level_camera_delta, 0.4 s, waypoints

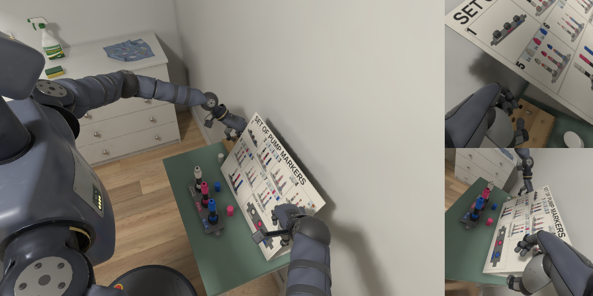R 142 727 357, 0 100 0, -8 0 100, 45, tips 15 16 124, 23 77 125, 6 77 125, -10 40 66, -22 40 60. L 46 855 830, 8 100 -2, -98 8 20, 10, tips 17 -29 107, 18 -65 108, 6 -44 74, -10 -40 66, -22 -39 60. Camera 929, -2 73 68, 100 3 0

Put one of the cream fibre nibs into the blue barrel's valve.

R500500500t500500500i500500500m500500500r500500500l500500499 L527528498501508499501t500500500i500499500m500501500r500500501l500500500
